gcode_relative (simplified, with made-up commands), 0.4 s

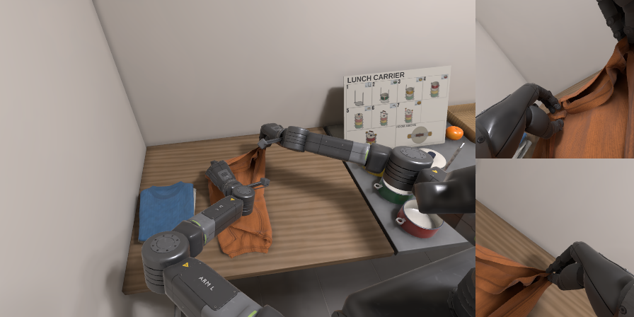R 746 6 74, 34 14 -93, 94 0 34, 0, tips 14 40 125, 24 47 125, 2 48 125, -10 43 56, -22 42 51. L 697 198 28, 63 13 -77, -75 -16 -64, 19, tips 15 -30 125, 24 -63 126, 6 -64 126, -10 -40 66, -21 -39 60. Base. Camera 15 307 764, 69 -19 -69, -30 -95 -4

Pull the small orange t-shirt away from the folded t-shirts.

T2 G91 G1 X0.9 Y0.8 Z-0.5 A0.0 B0.0 C0.0 S4.2
T2 M100 (thumb) 0.0 -8.2 0.1
T2 M100 (index) 0.1 9.0 0.2
T2 M100 (middle) 0.0 8.7 0.1
